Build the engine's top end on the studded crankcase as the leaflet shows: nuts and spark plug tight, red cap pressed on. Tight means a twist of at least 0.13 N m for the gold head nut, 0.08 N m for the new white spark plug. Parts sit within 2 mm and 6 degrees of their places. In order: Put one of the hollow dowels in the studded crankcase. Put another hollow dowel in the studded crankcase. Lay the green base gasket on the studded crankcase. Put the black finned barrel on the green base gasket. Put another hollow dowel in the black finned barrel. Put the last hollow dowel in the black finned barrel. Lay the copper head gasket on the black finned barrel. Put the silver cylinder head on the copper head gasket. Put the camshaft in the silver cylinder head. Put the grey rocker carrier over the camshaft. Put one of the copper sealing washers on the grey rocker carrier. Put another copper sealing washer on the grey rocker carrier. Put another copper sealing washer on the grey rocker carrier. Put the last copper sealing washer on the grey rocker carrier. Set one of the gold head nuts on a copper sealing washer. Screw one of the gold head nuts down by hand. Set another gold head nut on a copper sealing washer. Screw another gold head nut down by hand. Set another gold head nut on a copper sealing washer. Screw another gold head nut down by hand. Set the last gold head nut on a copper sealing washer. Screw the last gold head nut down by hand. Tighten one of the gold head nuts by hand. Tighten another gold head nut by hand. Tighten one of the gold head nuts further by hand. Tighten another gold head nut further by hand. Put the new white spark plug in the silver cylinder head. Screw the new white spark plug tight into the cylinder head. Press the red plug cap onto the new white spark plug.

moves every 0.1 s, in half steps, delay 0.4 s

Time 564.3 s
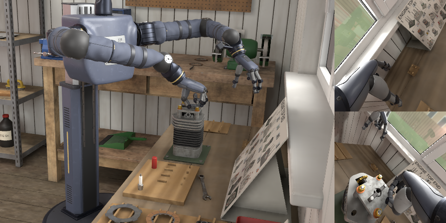C517 R534613611516599501598484508000t519539605i520549606m507543568r490541561l479540555e436552567 L588605671499600500426500568094t515508624i524399625m506399625r490459566l479461560e552553766

Rm500500497r500500497l501501498
R502504489t502519488l500501498
Ri503484488m500500497r500501497l500500498
Rt502519487m500500497l500500498
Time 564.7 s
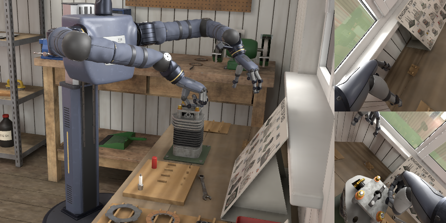C517 R534613611516599500599484500000t519540605i520550606m507543569r490541561l479540555e436553567 L588605671499600500426500568094t515508624i524399625m506399625r490459566l479461560e552553766

Rr500501498l500501498
Rt502520487m500501498r500501498
hold
Rm500501499r500501499
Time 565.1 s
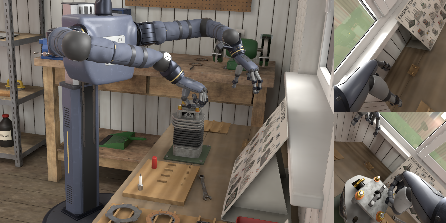C517 R534613611516599500599484500000t519540606i520549607m507543566r490541558l478541553e436553567 L588605671499600500426500568094t515508624i524399625m506399625r490459566l479461560e552554766

R501502499500500500500i504483486
hold
R501502496
hold
R500500500
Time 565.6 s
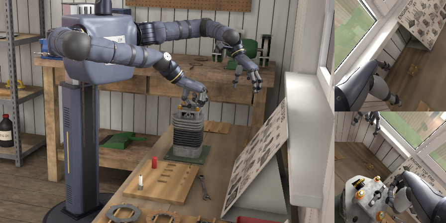C517 R534612611516599500599484500000t519541606i520550607m507545563r490543556l478542551e436553567 L588605671499600500426500568094t515508624i524399625m506399625r490459566l479461560e552554766

hold
hold
hold
hold
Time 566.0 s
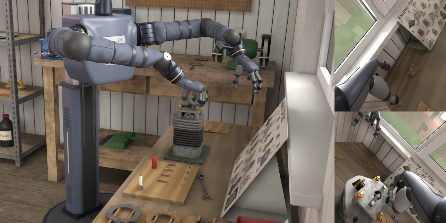C517 R534612611516599500599484500000t518541607i519550608m507545563r490543556l478542551e436553567 L588605671499600500426499568094t515508624i524399625m506399625r490459566l479461560e552554766

Rt502517488i503485488m500500501r500500501
Rt500506496i501496495m500499505r500499504l500500502
Rt500494499i499510499m500499510r500498508l501497505
Rt499488501i498514500r500499506l501497507
Rr500499503
Rm499500502r500500502l500500504
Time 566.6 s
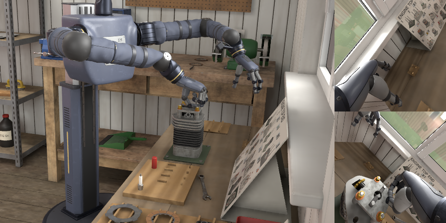C517 R534612611516599500599484500000t518541606i520550608m507545563r490543556l478542551e436553567 L588605671499600500426499568094t515508624i524399625m506399625r490459566l479461560e552553766

Rt500498500m499500502r500500502l500500502
hold
Rt500500499m500500501r500500502
Rr500499501
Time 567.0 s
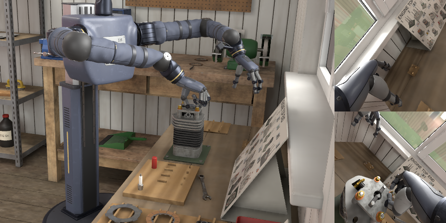C517 R535612611516599500599484500008t517531607i518563607m507544573r490541563l479539558e436553567 L588605671499600500426499568094t515508624i524399625m506399625r490459566l479461560e552553766

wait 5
R500490494500502500500
R501480490
R500474492
R500474497
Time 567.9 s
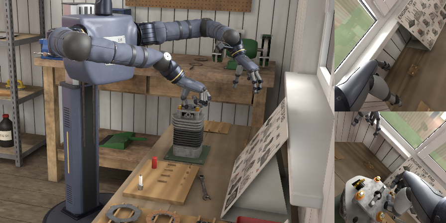C517 R535612611516599500599484500009t517530606i518564607m506543574r490540566l479539560e436553567 L588605671499600500426499568094t515508624i524399625m506399625r490459566l479461560e552553766

R500484500
hold
hold
R497498503501494501500
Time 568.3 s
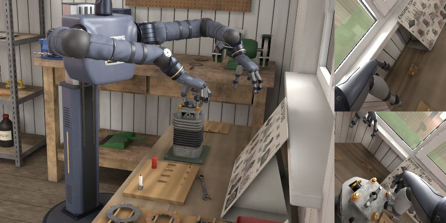C517 R535607609516599500599484499009t517530606i518564607m506543574r490540566l479539560e435550567 L588605671499600500426499568094t515508624i524399625m506399625r490459566l479461560e552553766

R495494509500486503500
R491492513499476504500
R490490518499468504500
R490488520499466504500
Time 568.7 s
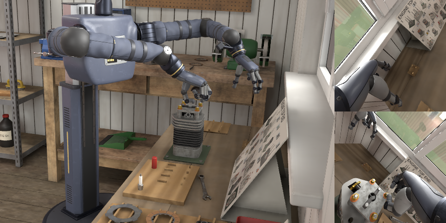C517 R534607610516599500599484501009t517530606i518564607m506543574r490540566l479539560e435549567 L588605671499600500426499568094t515508624i524399625m506399625r490459566l479461560e552554766

R488490522499464504500e499488501
R487494523499462504500
R488496522499462504500
R488498522497462506500
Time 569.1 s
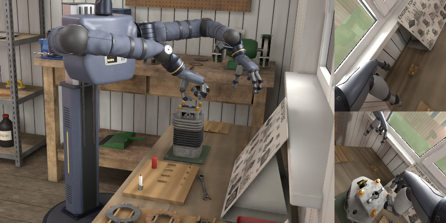C517 R532605614512599502597488523009t517530606i518564607m506543574r490540566l479539560e434547567 L588605671499600500426499568094t515508624i524399625m506399625r490459566l479461560e552553766

R488500522497462506500
R487502523497462506500
R487502523497464506500
R487506523497464503500
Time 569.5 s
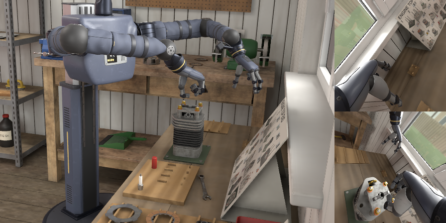C517 R529604619508600504586492550009t517530606i518564607m506543574r490540566l479539560e436548567 L588605671499600500426499568094t515508624i524399625m506399625r490459566l479461560e552554766

R488510522497462503500
R487512521496464504500e522514509
R488514519496468504500e525506511
R492512515497476503500
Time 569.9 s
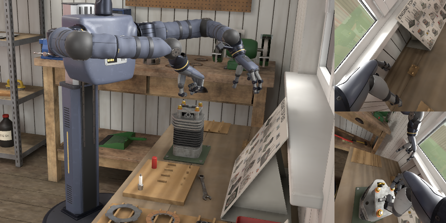C517 R526604624503600503569496572009t517530606i518564607m506543574r490540566l479539560e439553568 L588605671499600500426499568094t515508624i524399625m506399625r490459566l479461560e552554766

R495510512499484501500
R496506504
R499502501500498500500
hold
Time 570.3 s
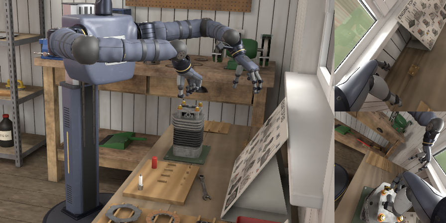C517 R524607628500600501550499587009t517530606i518564607m506543574r490540566l479539560e444556570 L588605671499600500426499568094t515508624i524399625m506399625r490459566l479461560e552554766

hold
hold
hold
hold
R501498499
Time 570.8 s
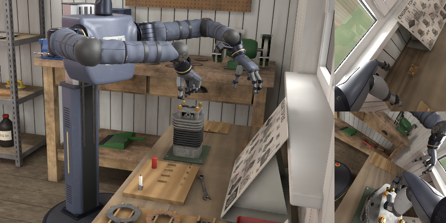C517 R524608629500600501547499589009t517530606i518564607m506543574r490540566l479539560e445557571 L588605671499600500426499568094t515508624i524399625m506399625r490459566l479461560e552554766

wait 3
R499500499499506499500
R499502499500514500500
R497502500500524500500
R497502500500530500500
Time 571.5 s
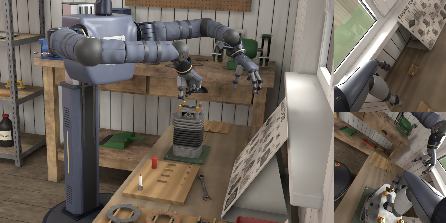C517 R524608629500600501547499588009t517530606i518564607m506543574r490540566l479539560e445557571 L588605671499600500426499568094t515508624i524399625m506399625r490459566l479461560e552554766

R499502499500534500500
R499502499500536500500
R499502499500538500500e486462498
R499502499499538499500
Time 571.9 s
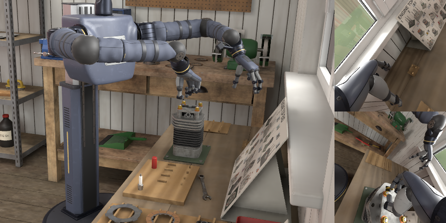C517 R523608628500600501561500579009t517530606i518564607m506543574r490540566l479539560e442554569 L588605671499600500426499568094t515508624i524399625m506399625r490459566l479461560e552554766

R499502501499536499500
R499502501500536500500
R499502499500538500500
R499502499500538500500
